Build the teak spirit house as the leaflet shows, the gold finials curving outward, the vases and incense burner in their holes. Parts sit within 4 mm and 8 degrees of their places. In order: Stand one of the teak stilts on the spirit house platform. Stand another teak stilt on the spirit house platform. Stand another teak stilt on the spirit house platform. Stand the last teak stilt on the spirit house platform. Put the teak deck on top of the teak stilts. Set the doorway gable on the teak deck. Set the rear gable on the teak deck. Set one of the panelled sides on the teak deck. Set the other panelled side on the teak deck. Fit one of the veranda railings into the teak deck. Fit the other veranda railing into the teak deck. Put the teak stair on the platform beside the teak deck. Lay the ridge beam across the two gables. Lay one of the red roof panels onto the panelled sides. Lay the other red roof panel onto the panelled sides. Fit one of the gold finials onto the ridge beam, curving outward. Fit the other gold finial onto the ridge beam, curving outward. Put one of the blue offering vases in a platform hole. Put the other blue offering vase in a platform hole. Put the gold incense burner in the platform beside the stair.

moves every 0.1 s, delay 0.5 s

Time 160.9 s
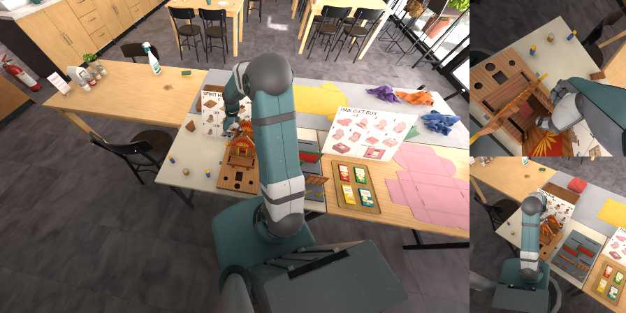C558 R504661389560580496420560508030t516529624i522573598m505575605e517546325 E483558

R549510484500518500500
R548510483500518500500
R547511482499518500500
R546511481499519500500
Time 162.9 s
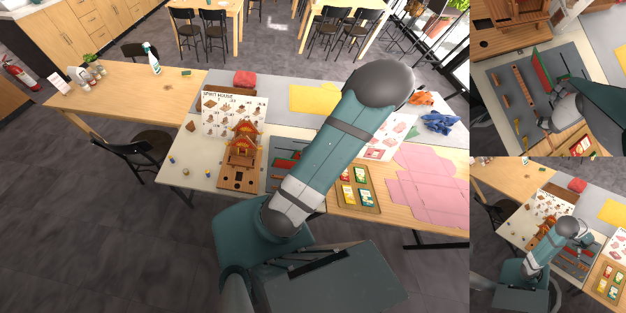C558 R596676344509580440488560579030t516529624i522573598m505575605e567546314 E483558

R505501498500501500500
R502500499
hold
R500500500
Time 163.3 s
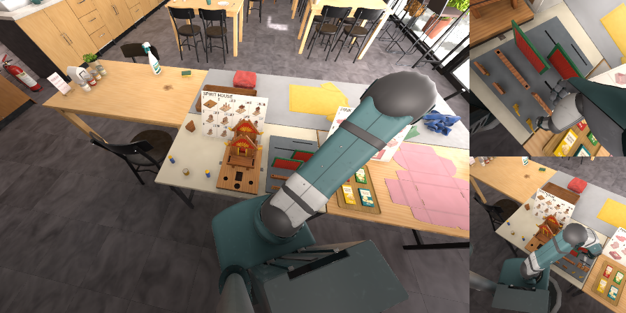C558 R608679337497580440505560580030t516529624i522573598m505575605e574548311 E483558

hold
hold
R500505501
R500511501
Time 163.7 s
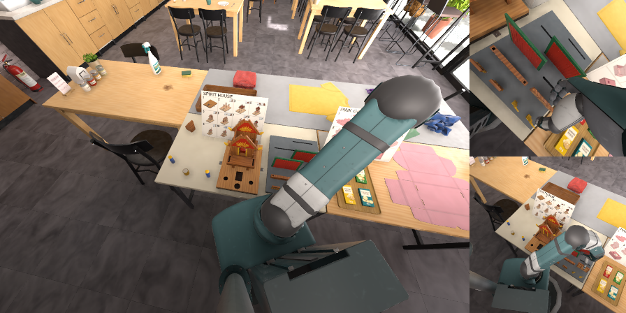C558 R610680335495580440506560580030t516529624i522573598m505575605e575549311 E483558

R500518501
R500523501
R500523501
R500521500
R500515498
R500509497
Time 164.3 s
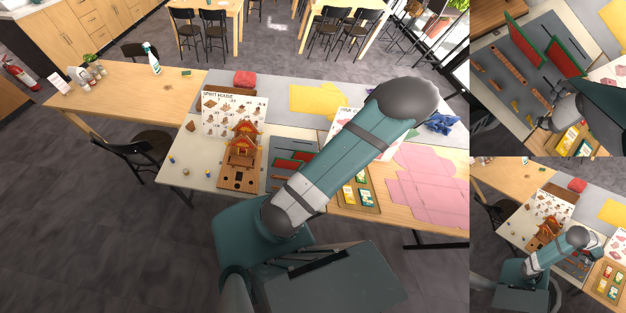C558 R611683336495580440506560580030t516529624i522573598m505575605e577551313 E483558

hold
hold
hold
Rt500513499
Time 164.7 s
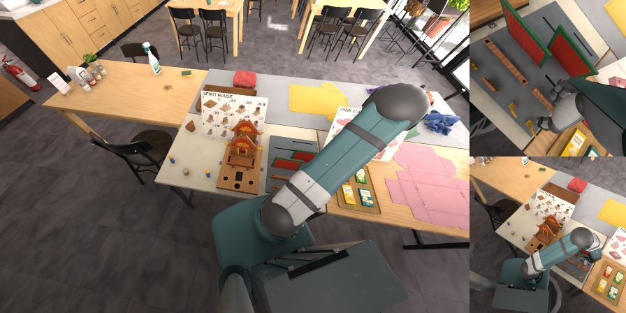C558 R610693336495580440506561579030t516529624i522573598m505575605e582557316 E483558

R500500500t502523493
Rt503524492
Rt504523490
Rt503515493
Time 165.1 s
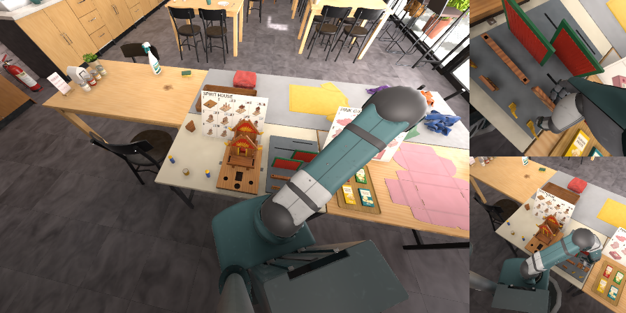C558 R610694335495580440506560580030t516529624i522573598m505575605e582558316 E483558

hold
Rt502510494
R500500500500501500500t503514491i500499500m500499500
Rt503517488
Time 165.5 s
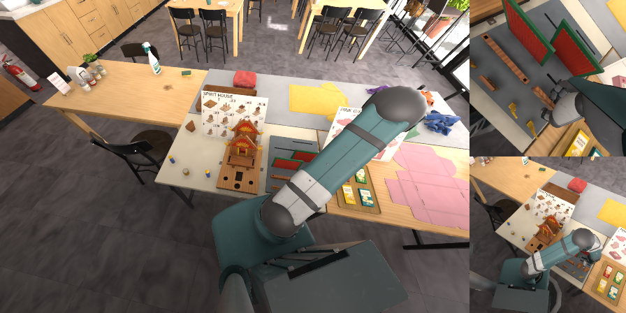C558 R610694335495580440506560580006t518554617i522573598m505575605e582558316 E483558

Rt504518487
Rt504519486
Rt504519485
hold
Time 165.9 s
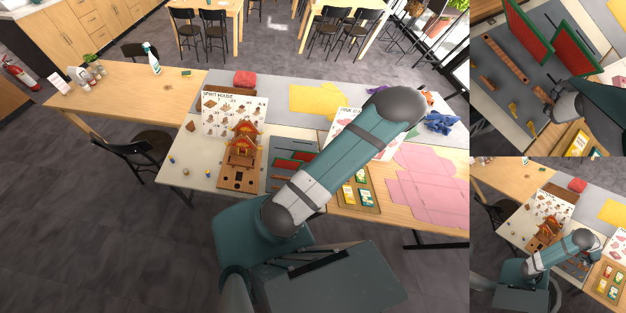C558 R610694335495580440506560580002t519559615i522574598m505577605e582558316 E483558

R500497500
R500493500
R499487500
R499484500
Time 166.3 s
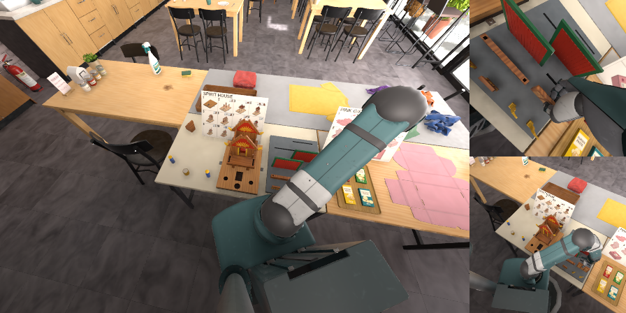C558 R611694335495580440507560580001t520561615i522575598m505578605e582557316 E483558

R500484500
R500487500500500500500
R500491500
R500495500
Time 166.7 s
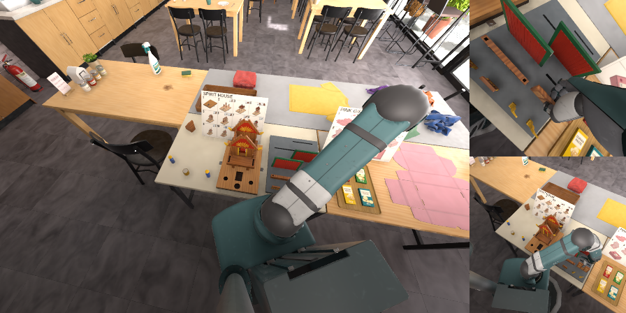C558 R610691335495580440507560580001t520561615i522576598m505578605e580555315 E483558

hold
R500499500
hold
hold
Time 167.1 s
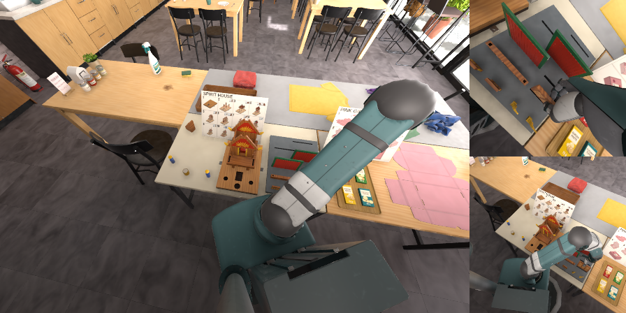C558 R610685335495580440507560580001t520561615i522576598m505578605e578552313 E483558

hold
R499494500500501500500
R498487501500502500500
R492477504500505500500
R485469508500507500500
R475466513500510500500
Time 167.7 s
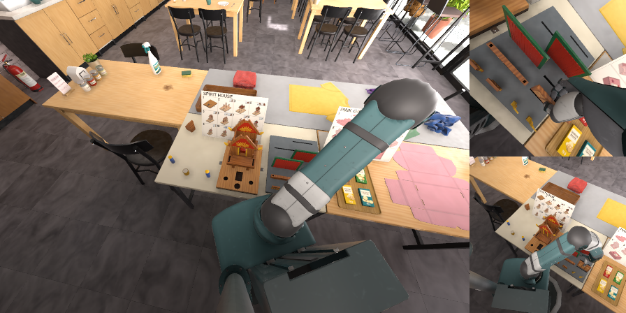C558 R610685335495580440507560580001t520561615i522576598m505578605e578551312 E483558

R466467518500512500500
R460470521500512500500
R458474523500513500500
R456478523500513501500
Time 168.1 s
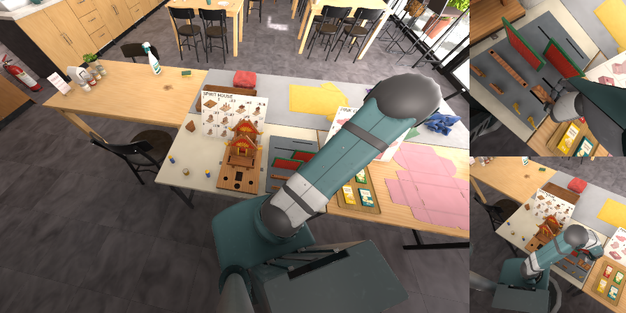C558 R607676337491580441512560579001t520561615i522576598m505578605e571546309 E483558

R456480524499513501500
R455482524500513501500
R455482524500512500500
R455482524500512500500
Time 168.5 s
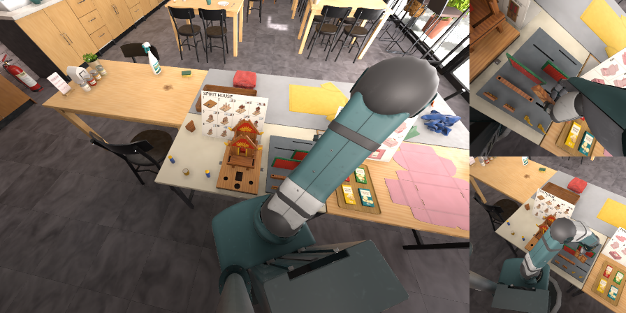C558 R590662346481580444527559576001t520561615i522576598m505578605e558538306 E483558

R455482525500512500500
R455482525500513500500
R455482525500513500500
R455483525500513500500
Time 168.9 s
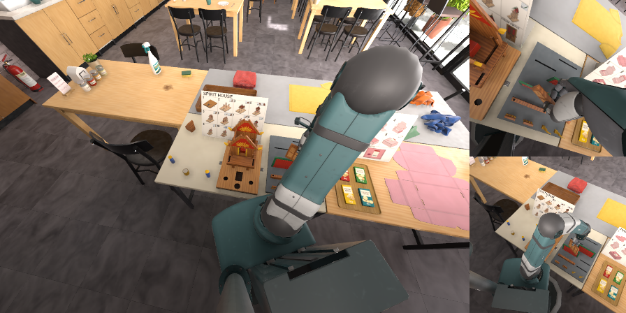C558 R570654356470580448540560570001t520561615i522576598m505578605e547534304 E483558

R455484526500513500500
R454487526500513500500
R455491525500513500500
R462499521500512500500
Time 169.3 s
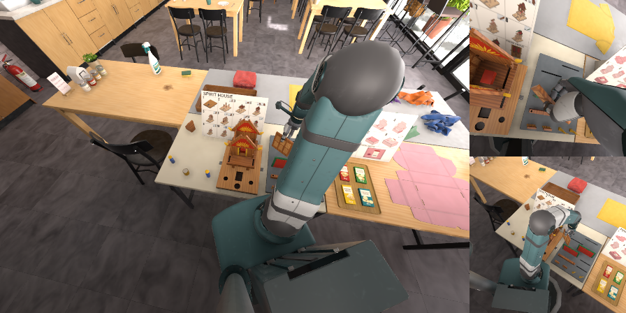C558 R549646367461580455552560561001t520561615i522576598m505578605e539533302 E483558

R471507516500510500500
R484513510500507500500
R493515505
R498512501501501500500
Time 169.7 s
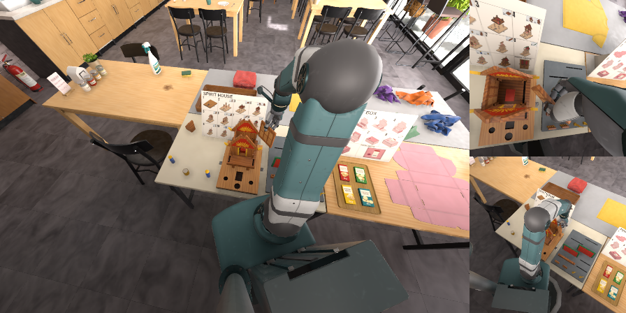C558 R529640378453580463563560550001t520561615i522576598m505578605e534533305 E483558

R500506500
R500503500
hold
hold
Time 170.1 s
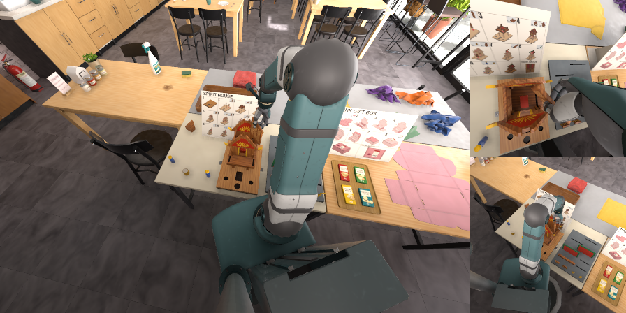C558 R520645383449580468568560543001t520561615i522576598m505578605e531536311 E483558

hold
hold
hold
hold
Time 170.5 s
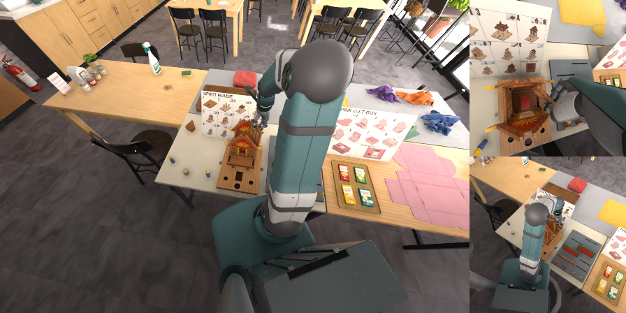C558 R520647383449580469568560543001t520561615i522576598m505578605e531536312 E483558

R500504500500507500500
R500508501499515500500
R500513502499523500500
R500517502500529500500
R500518502500530500500
R500517502500528500500
R500514502500518500500
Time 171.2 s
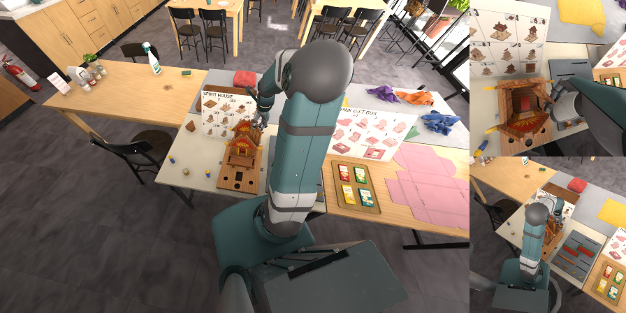C558 R520648383447580473571560538001t520561615i522576598m505578605e531536312 E483558

R500510501500507500500
R501508500
R501506500
R500503500
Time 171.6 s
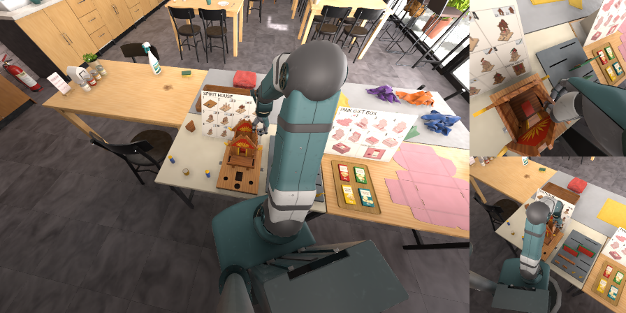C558 R520655385440580496580560505001t520561615i522576598m505578605e531538316 E483558

hold
hold
R500505500
R500510500
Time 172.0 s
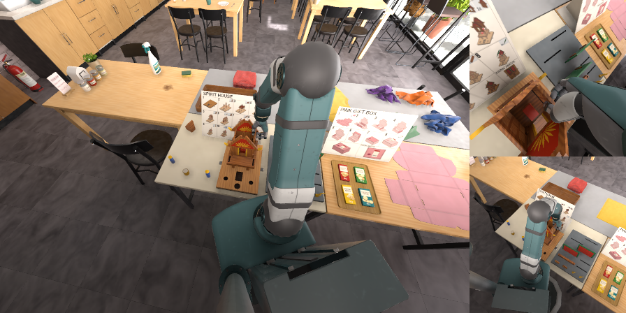C558 R520660386440580503580560496001t520561615i522576598m505578605e531539318 E483558

R500515500
R500518500
R500517500
R500513500
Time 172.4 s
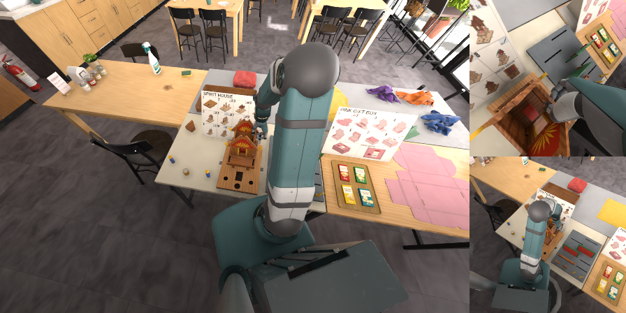C558 R520661386440580503580560496001t520561615i522576598m505578605e531540319 E483558

R500510499
R500507499
R500504500
hold
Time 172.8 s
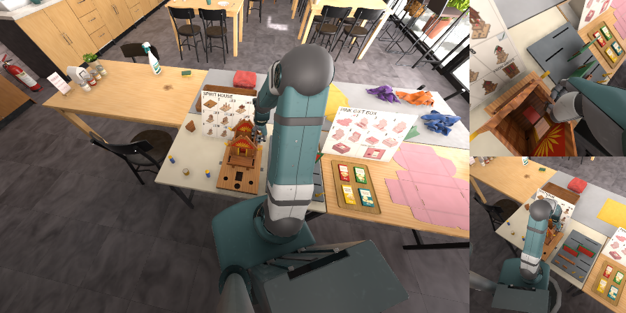C558 R520668386440580503580560496001t520561615i522576598m505578605e530543323 E483558

hold
Rt495477510i500499500m500499500
Rt497475510
Rt498472511
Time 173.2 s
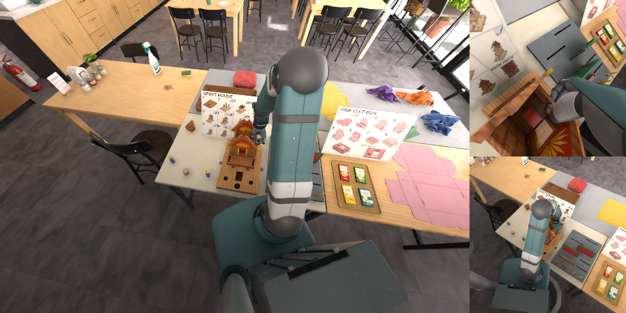C558 R520672386440580503580560496001t520561615i522576598m505578605e530544325 E483558

Rt498479505i500501500m500501500
Rt498486501
Rt498493499
Rt499499499
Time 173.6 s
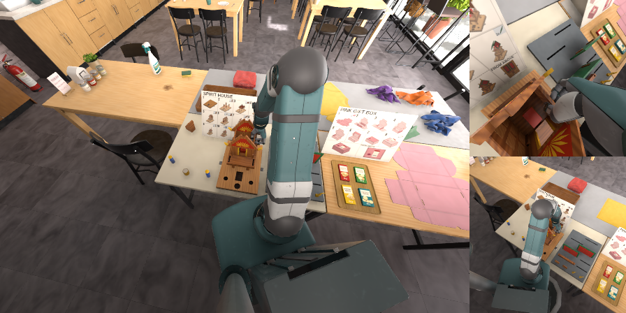C558 R520672386440580503580560496013t517548621i522575598m505577605e530544325 E483558

hold
hold
R502497500t500501499
R503492500
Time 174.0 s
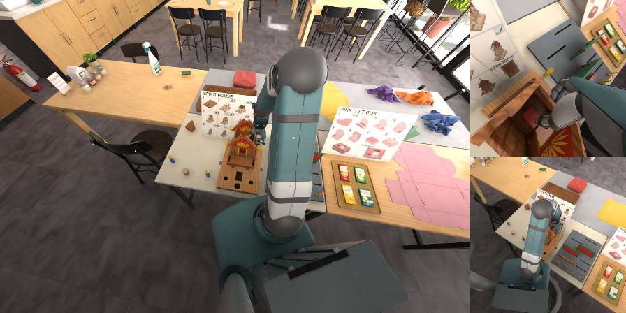C558 R520672386440580503580560496035t516527625i522576598m505578605e530544325 E483558

R502484499
R501476499
R500469500
R500467501
R500474500
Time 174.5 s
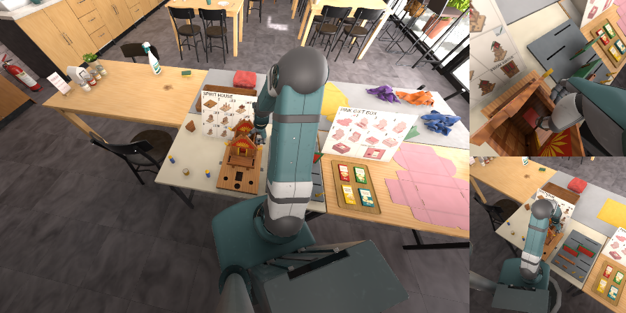C558 R520670386440580503580560496033t515529624i522576598m505578605e531544324 E483558

R500483500
R500492501
hold
hold
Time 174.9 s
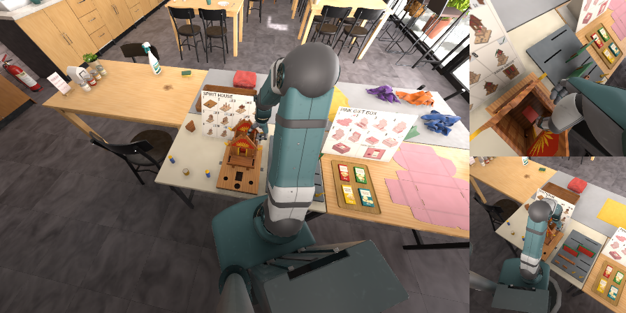C558 R521656386440580503580560496033t515529624i522576598m505578605e531538316 E483558

hold
Rt515507500i500497499m500497498
Rt539523491i500494502m500494501
Rt549541476m500495501
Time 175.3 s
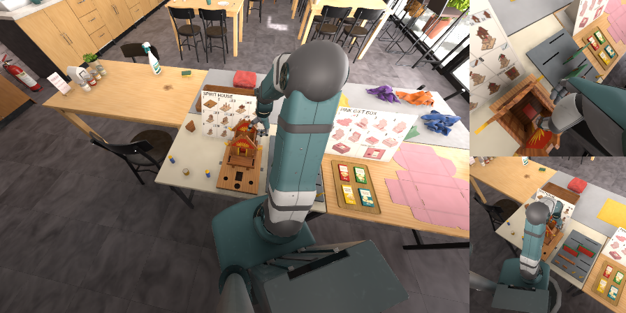C558 R521653386440580503580560496033t515529624i522576598m505578605e531537314 E483558

Rt536554461
Rt514546463i500499500
Rt500529476
Rt501503497
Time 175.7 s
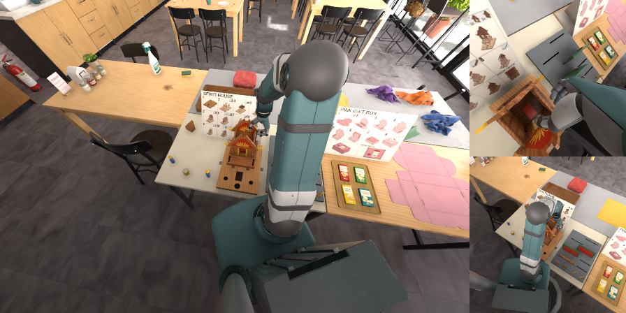C558 R521653386440580503580560496024t531535624i522573598m505575604e531537314 E483558

Rt493487513
Rt502484511
Rt521469508
Rt528470500
